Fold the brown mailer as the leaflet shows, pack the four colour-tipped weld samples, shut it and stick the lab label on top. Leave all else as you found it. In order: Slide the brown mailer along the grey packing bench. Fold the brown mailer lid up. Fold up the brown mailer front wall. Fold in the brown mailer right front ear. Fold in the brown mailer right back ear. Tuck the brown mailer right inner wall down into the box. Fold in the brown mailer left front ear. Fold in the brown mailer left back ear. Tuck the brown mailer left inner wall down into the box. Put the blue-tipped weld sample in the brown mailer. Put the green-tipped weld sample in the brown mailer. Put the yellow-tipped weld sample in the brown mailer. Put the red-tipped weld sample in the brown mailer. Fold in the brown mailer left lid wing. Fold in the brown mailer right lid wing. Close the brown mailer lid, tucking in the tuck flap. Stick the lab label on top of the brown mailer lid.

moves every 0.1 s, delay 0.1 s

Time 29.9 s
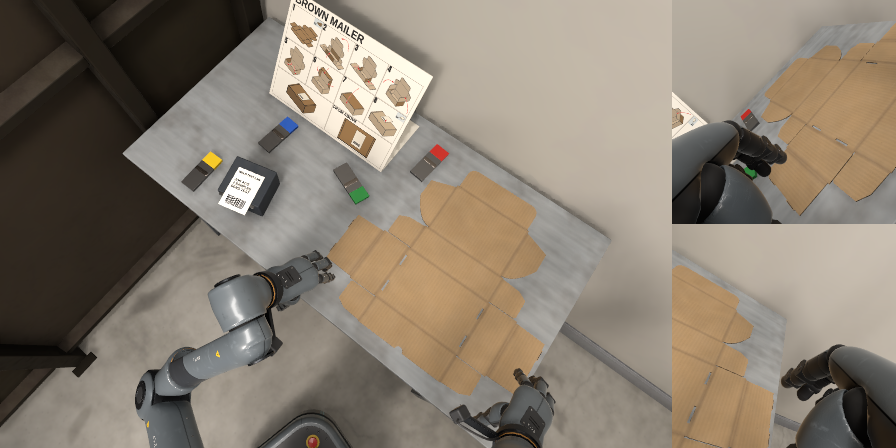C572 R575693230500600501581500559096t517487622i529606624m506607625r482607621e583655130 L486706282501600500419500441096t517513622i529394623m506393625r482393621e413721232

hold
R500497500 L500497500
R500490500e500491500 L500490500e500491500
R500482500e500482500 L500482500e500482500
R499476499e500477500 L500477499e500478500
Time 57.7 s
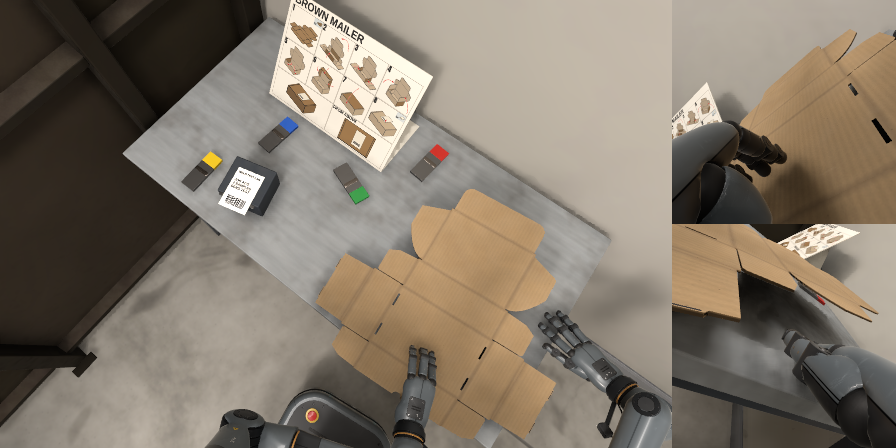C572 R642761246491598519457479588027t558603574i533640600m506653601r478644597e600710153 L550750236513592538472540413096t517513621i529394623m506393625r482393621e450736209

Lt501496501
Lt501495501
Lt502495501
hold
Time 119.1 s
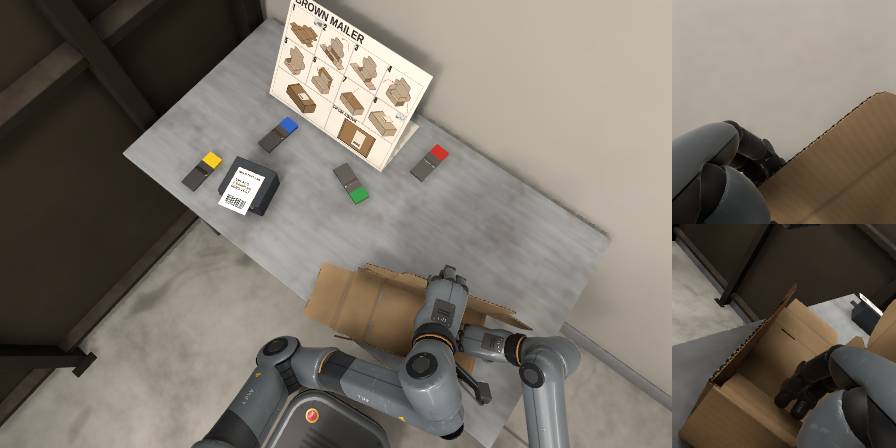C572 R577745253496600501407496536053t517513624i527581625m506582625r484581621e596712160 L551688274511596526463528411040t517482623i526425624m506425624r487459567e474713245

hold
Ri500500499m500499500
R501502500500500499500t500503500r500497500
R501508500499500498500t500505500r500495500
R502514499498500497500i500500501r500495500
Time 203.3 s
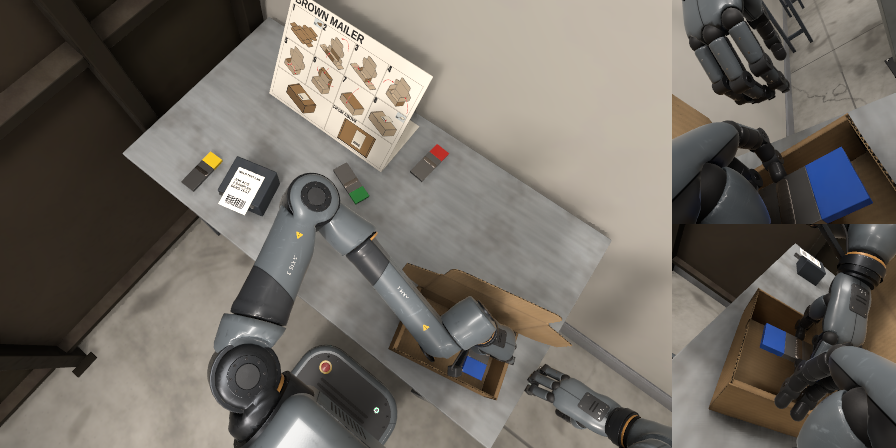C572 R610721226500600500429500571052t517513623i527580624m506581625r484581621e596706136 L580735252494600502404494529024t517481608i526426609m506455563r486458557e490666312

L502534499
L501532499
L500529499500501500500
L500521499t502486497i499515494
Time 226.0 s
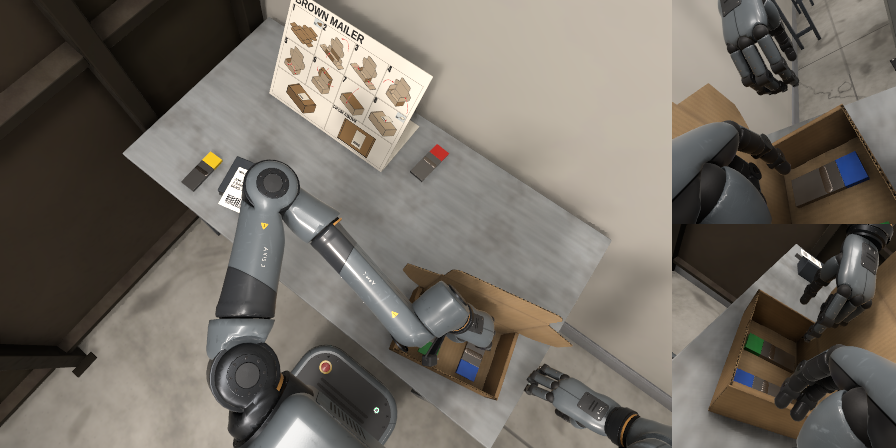C572 R610721226500600500429500570052t517513623i527580624m506581625r484581621e596706136 L569716256494600501402494520051t516500623i528408625m506456575r487460566e477655315

L514450491500488500500
L509449495500487500500
L505448500500486500500
L501448505500485500500
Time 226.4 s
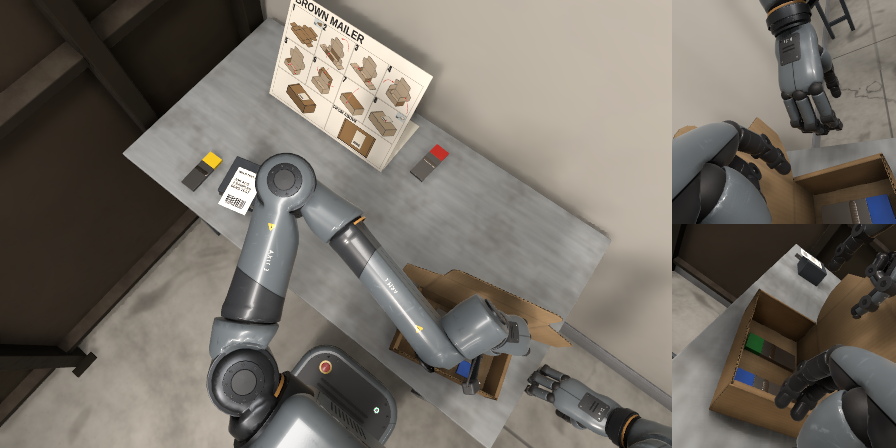C572 R610721225500600500429500570052t517513623i527580624m506581625r484581621e596706136 L574694253494600500400494501052t516500623i528408625m506456575r487460566e482643312

L496449510500483500500
L489452516500482500500e486472494
L484455521500482500500e480475495
L479459525500482500500e475480496
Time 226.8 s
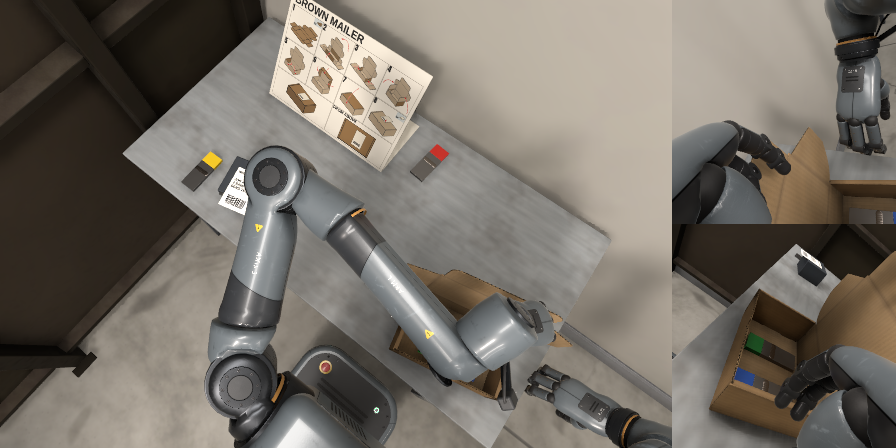C572 R610721225500600500429500570052t517513623i527580624m506581625r484581621e596706136 L572673259494600498403494476052t516500623i528408625m506456575r487460566e477632310

L475464528500482500500e472484496
L472469531500482500500e468488496
L469473533500483501500e466491496
L466477534500483501500e464494495
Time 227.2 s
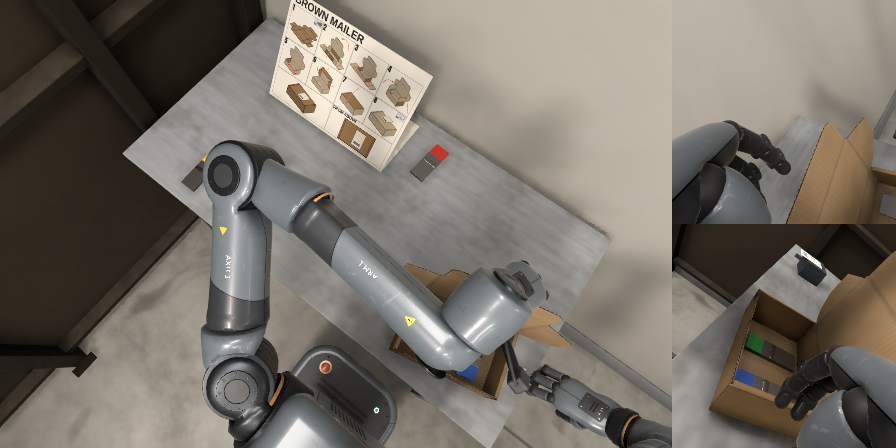C572 R610721225500600500429500570052t517513623i527580624m506581625r484581621e596706136 L561658271496600497413495451052t516500623i528408625m506456575r487460566e463626309

L465481536501483501500
L464486536501483501500
L463489536500484501500
L461492537500484501500
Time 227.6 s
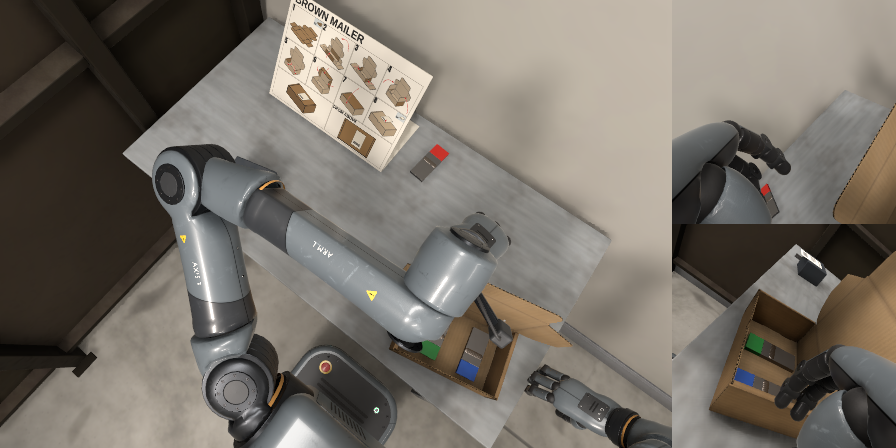C572 R610721225500600500429500570052t517513623i527580624m506581625r484581621e596706136 L546650286496600496428494431052t516500623i528408625m506456575r487460566e447626306

L460495537501484501500
L460498536500484501500
L461500535500485501500
L460502535501485500500
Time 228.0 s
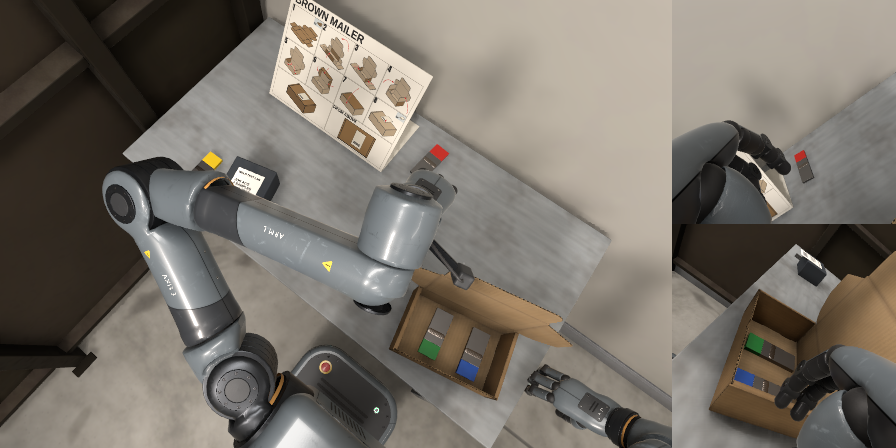C572 R610721225500600500429500570052t517513623i527580624m506581625r484581621e596706136 L529648302497600494447494416052t516500623i528408625m506456575r487460566e431629300

L460504534501485500500
L459506534500485501500
L459508533500485501500
L460510532500485501500
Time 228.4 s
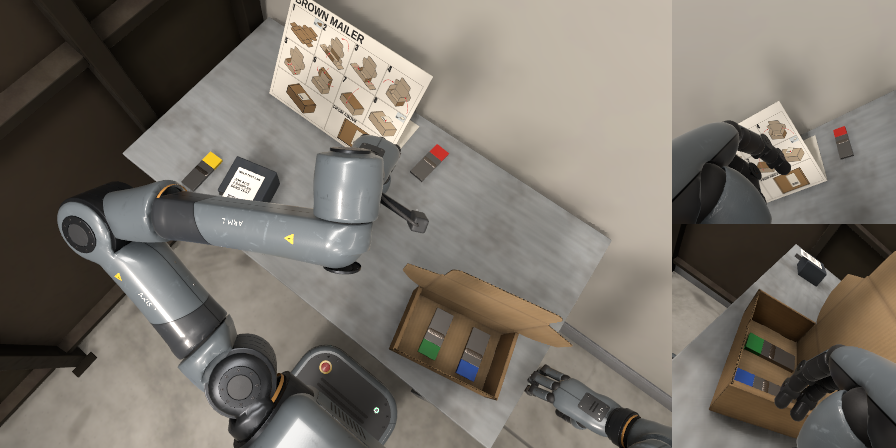C572 R610721225500600500429500570052t517513623i527580624m506581625r484581621e596706136 L512650317499600494467494406052t516500623i528408625m506456575r487460566e417633291

L460512532501485501500
L460514531501485500500
L459515530500486500500
L459517529500486501500e485505480
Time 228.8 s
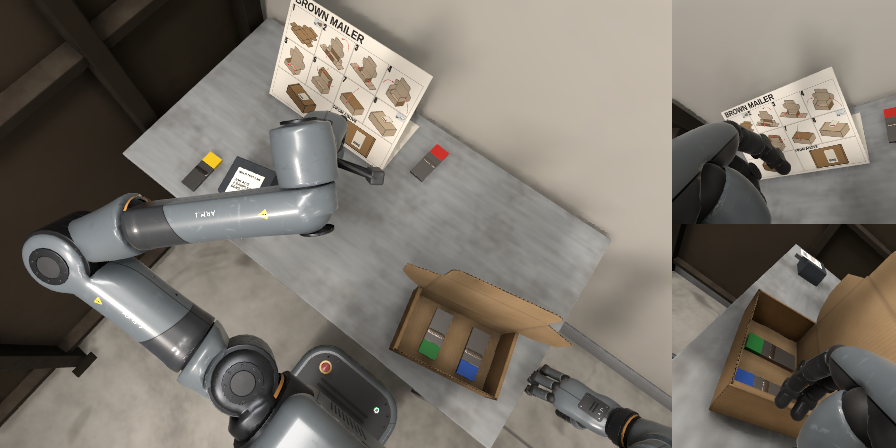C572 R610721225500600500429500570052t517513623i527580624m506581625r484581621e596706136 L495655331500600494489494401052t516500623i528408625m506456575r487460566e408634281

L460519528501486501500e488505483
L461521527501486500500
L461523526500485500500
L461525525500485500500
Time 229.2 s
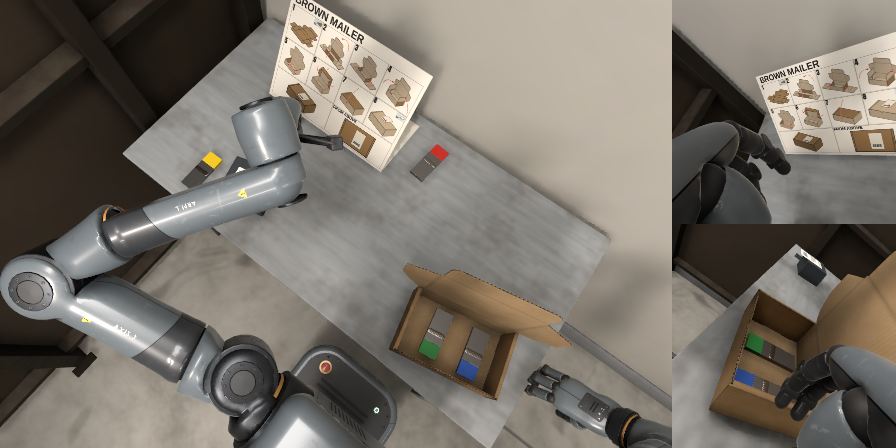C572 R610721226500600500429500570052t517513623i527580624m506581625r484581621e596706136 L477664343501600494510494401052t516500623i528408625m506456575r487460566e403636273

L461526524501486501500
L462528523501486501500
L463529521501486500500
L463531521501486500500
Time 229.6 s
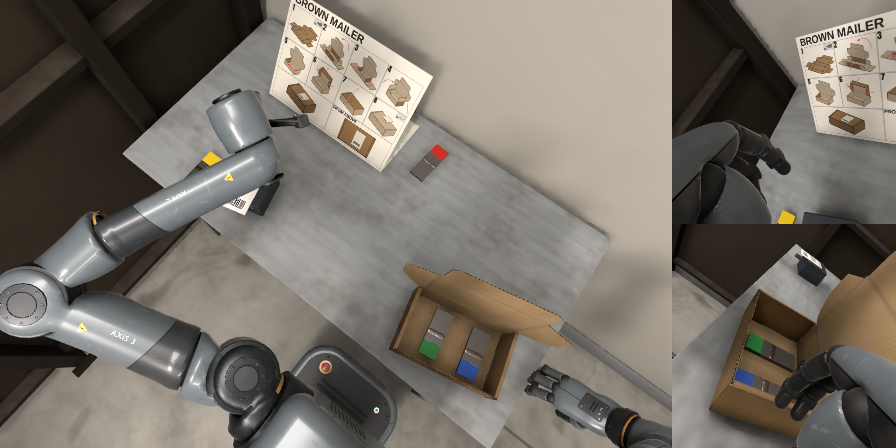C572 R610721225500600500429500570052t517513623i527580624m506581625r484581621e596706136 L461675354502600494531494405052t516500623i528408625m506456575r487460566e402635269

L464533519501487500500e500501499
L465534518500487500500
L465535516500487500500
L466537514501486500500
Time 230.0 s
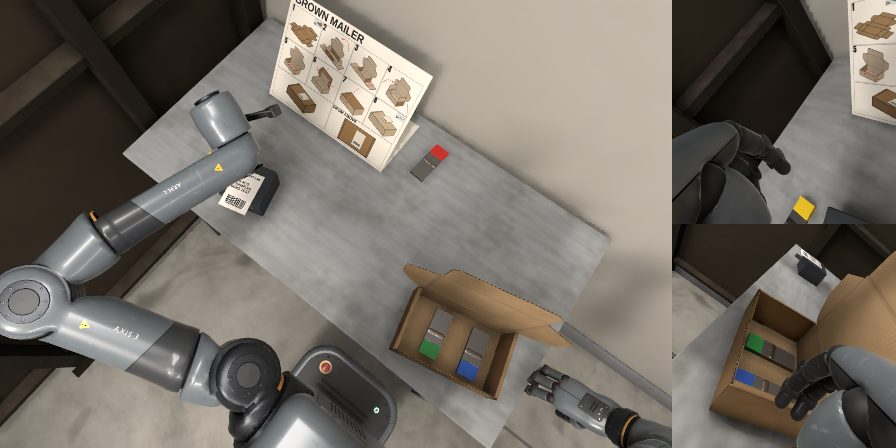C572 R610721225500600500429500570052t517513623i527580624m506581625r484581621e596706136 L445690362503600494549493413052t516500623i528408625m506456575r487460566e402634269

L468539513501486500500
L469540512501487501500
L469540511501488501500
L478530507500491500500
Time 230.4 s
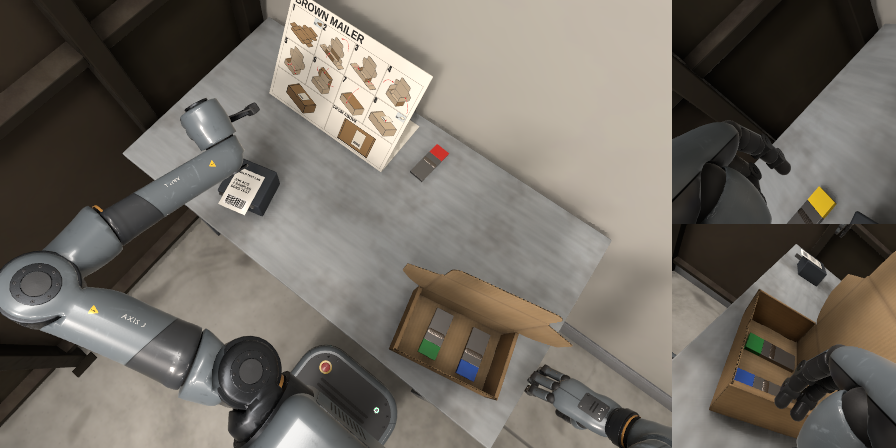C572 R610721225500600500429500570052t517513623i527580624m506581625r484581621e596706136 L431707368504600495566494425052t516500623i528408625m506456575r487460566e404635273

L490514503
L499502500501499500500
hold
hold
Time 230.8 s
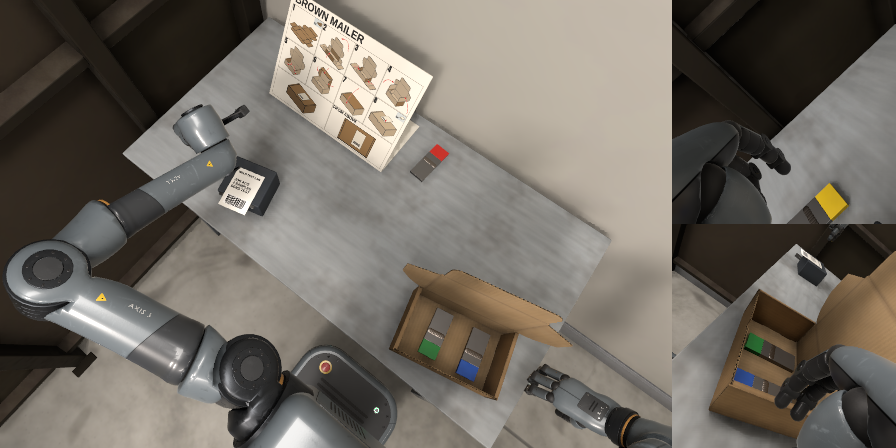C572 R610721225500600500429500570052t517513623i527580624m506581625r484581621e596706136 L427713369504600496570494429052t516500623i528408625m506456575r487460566e404635274

L493512502500497500500
L481530504500491500500
L473542505500488500500
L473545505500488500500
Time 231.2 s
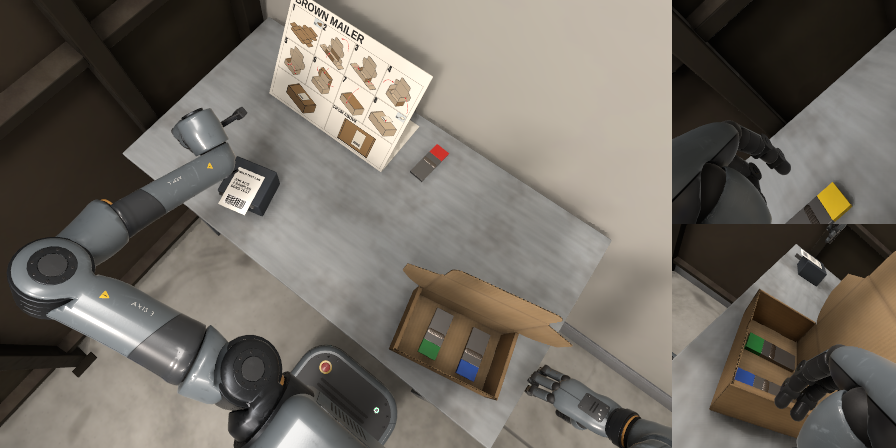C572 R610721225500600500429500570052t517513623i527580624m506581625r484581621e596706136 L421721370505600496576494436052t516500623i528408625m506456575r487460566e406637279

L474546503500488500500
L475546501501488500500
L481534500501491500500
L492515500
